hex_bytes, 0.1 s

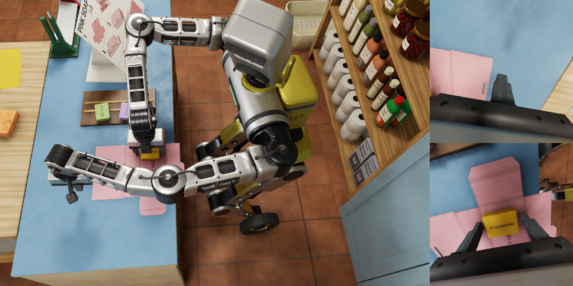R -186 1101 533, 0 100 0, 100 0 8, 78. L -385 1048 382, -8 100 -1, -99 -8 -7, 0. Base. Camera 1121, 3 89 46, 100 -3 0

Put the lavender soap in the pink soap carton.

8117F675C8008007D549B800800800800800800FFF800800800
